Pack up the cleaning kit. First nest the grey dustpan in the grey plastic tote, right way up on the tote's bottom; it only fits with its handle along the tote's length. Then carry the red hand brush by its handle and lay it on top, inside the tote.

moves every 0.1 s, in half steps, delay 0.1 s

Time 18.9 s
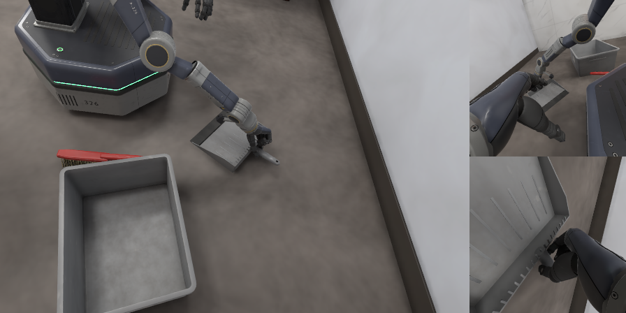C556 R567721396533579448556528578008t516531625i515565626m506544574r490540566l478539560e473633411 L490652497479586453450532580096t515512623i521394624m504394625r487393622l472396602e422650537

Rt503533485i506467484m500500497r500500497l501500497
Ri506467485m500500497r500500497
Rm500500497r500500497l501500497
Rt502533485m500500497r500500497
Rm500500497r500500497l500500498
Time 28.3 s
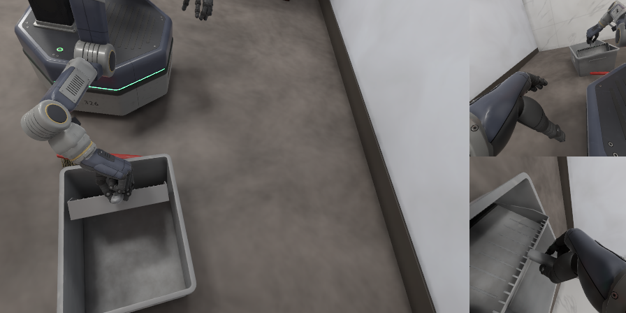C556 R459675318510582444597505524006t515533624i515563625m506545562r490543556l478542551e429647411 L490652497479586453450532580096t515512623i521394624m504394625r487393622l472396602e422649537

R516550446492498498500
R516552446492498498500
R514554450490498500500
R514554456490498502500
R512554462490500502500
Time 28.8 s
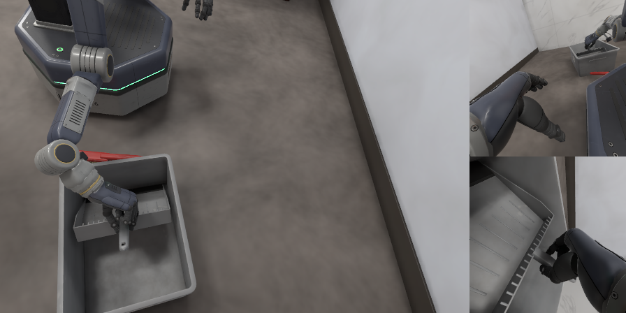C556 R464690303511577438597506525006t514533624i515563625m506545562r490543556l478542551e430643402 L490652497479586453450532580096t515512623i521394624m504394625r487393622l472396602e422649537

R510552466490500502500
R508548472490500504500
R508542478490500506500
R508538482492500508500
R506534484492498510500t504532486e500486476
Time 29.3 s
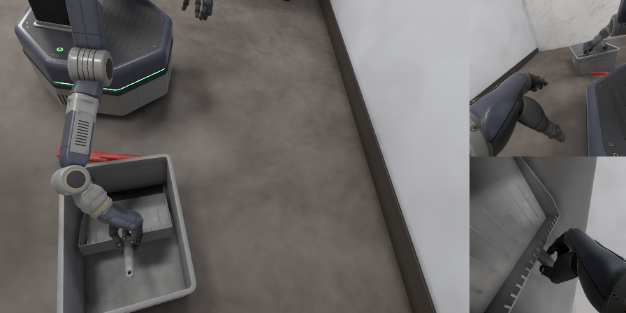C556 R466704295509573432596511524007t514532624i515563625m506545562r490543556l478542551e432639393 L490652497479586453450532580096t515512623i521394624m504394625r487393622l472396602e422649537

R504530486492498510500
R502526488494500510500
R504522492494500510500
R504520494494500510500
R504518494496500510500
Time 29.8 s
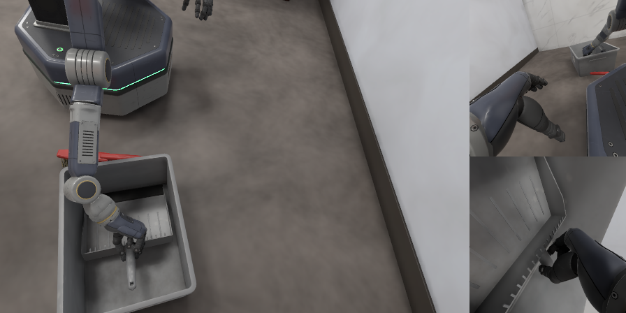C556 R467712292503570428595521525007t516531625i515562625m506545562r490543556l478542551e434635387 L490652497479586453450532580096t515512623i521394624m504394625r487393622l472396602e422649537

R502516496496500510500
R502514496496500510500
R502512498498500510500
R500508498498498508500
R500504500
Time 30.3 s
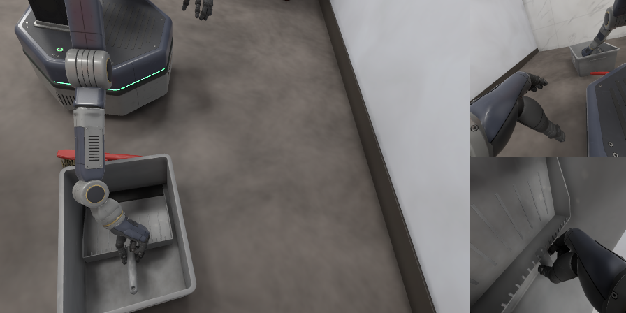C556 R468716291498568427592529525008t517531625i515562625m506545562r490543556l478542551e436632383 L490652497479586453450532580096t515512623i521394624m504394625r487393622l472396602e422649537

Rt500534485i506469486
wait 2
Rt500518494i503484494
Rt501500500i500499500
Rt500499500i500501500
Rt500498500i500502500
Rt499497499i500503499
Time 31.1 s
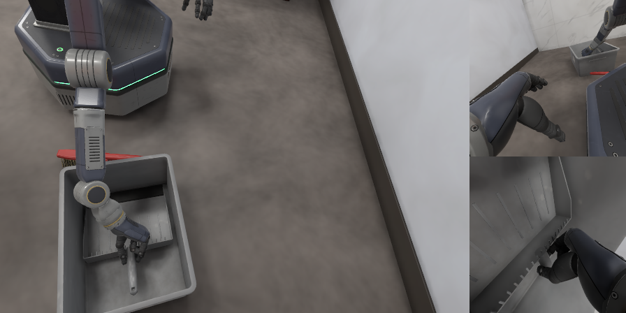C556 R468717291498568427592530525011t518528625i515564625m506545562r490543556l478542551e436631382 L490652497479586453450532580096t515512623i521394624m504394625r487393622l472396602e422649537

Rt499491499i500508500m500500502r500499502l500499501
Rt498489499i500512500m500497504r500496503l500500503
Rt498492500i500508501m500498508r500499505l500499503
Rt499497500m500499507r500499503l501498506
Rt499500500m500501506r500501505
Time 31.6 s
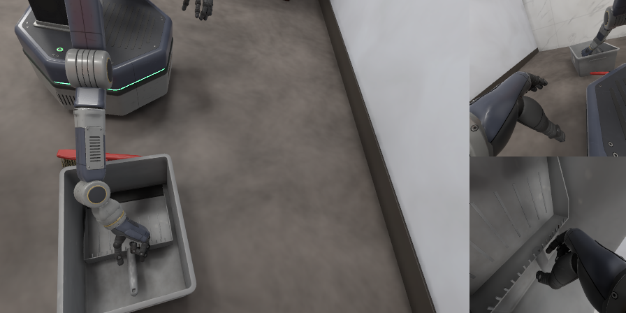C556 R468717291498568426592531525027t516517624i515575625m506543569r490541560l478541554e436631383 L490652497479586453450532580096t515512623i521394624m504394625r487393622l472396602e422649537

Rm500501504l500500503
Rr500501503l500500502
Rr500500502
Rm500500501
Rr500499501
Rr500499501
hold
R500498498
hold
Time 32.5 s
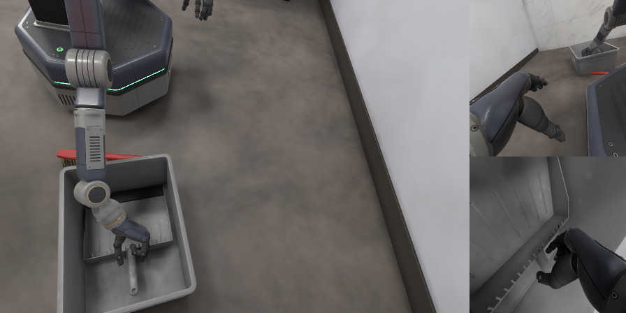C556 R468717291498568426592531525027t515518624i515575626m506543574r490540566l478539559e436631383 L490652497479586453450532580096t515512623i521394624m504394625r487393622l472396602e422649537

hold
hold
R500486504500502500500t500499500i500502500
R500472510
R500460518502504498500
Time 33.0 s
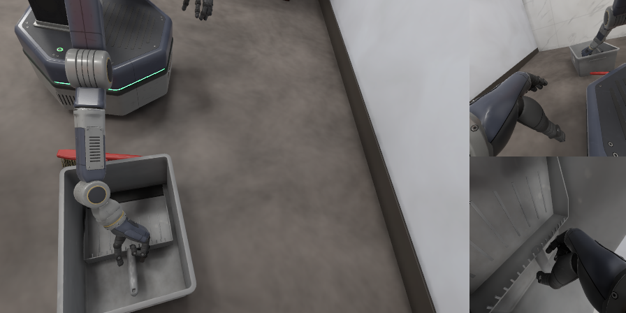C556 R468716290497568426592531525027t515518624i515576626m506543574r490540566l478539559e436632384 L490652497479586453450532580096t515512623i521394624m504394625r487393622l472396602e422649537

R500448522504508498500t500499500
R500436530506512500500
R496424534508516500500
R492416538512524498500
R490416542516530498500
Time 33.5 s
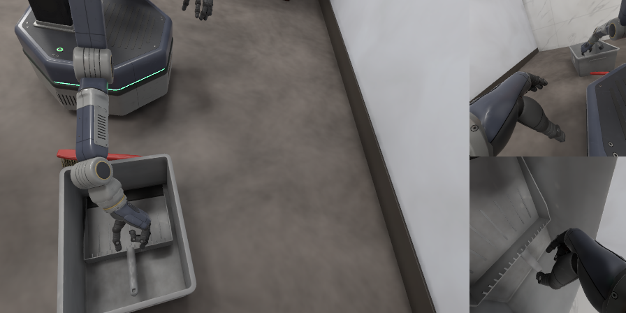C556 R467701298491571430594529518029t515517624i515577626m506544574r490540566l478539559e432642399 L490652497479586453450532580096t515512623i521394624m504394625r487393622l472396602e422649537

R488422544516532498500
R486432544516534496500
R488442546518534494500
R488448548518532494500
R488454548516532494500
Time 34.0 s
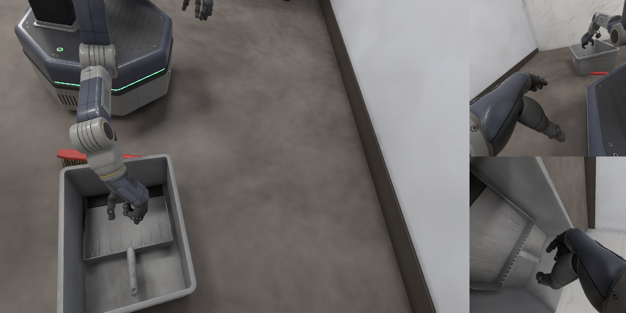C556 R463682311476581446597525494029t515516624i515577626m506544574r490540566l478539559e432646409 L490652497479586453450532580096t515512623i521394624m504394625r487393622l472396602e422649537

R488460550516532492500
R488462550516532492500
R488462550516532492500
R488466548516532492500
R486474548516532490500
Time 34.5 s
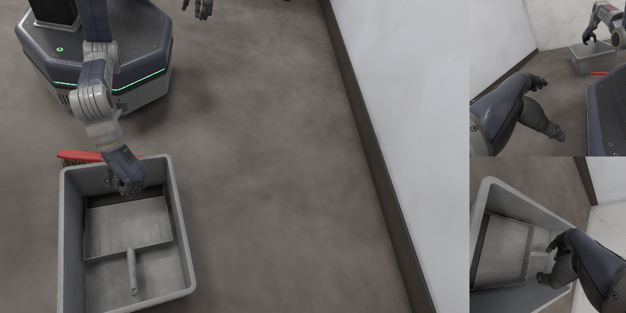C556 R460672325469589467593521469029t515516624i515577626m506544574r490540566l478539559e433648415 L490652497479586453450532580096t515512623i521394624m504394625r487393622l472396602e422649537

R486480546514532488500
R488486546512532486500
R488490544510532486500
R486494544510532486500
R486496542510532486500
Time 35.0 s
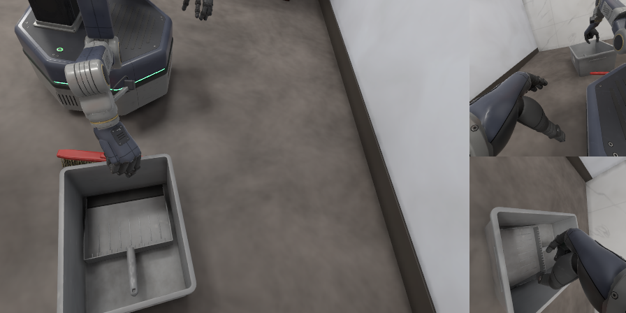C556 R457667338473595487581516444029t515516624i515577626m506544574r490540566l478539559e432649422 L490652497479586453450532580096t515512623i521394624m504394625r487393622l472396602e422649537

R486498542510532486500
R486498542510530486500
R484500542510530484500
R484504542508532484500
R482508540506532484500
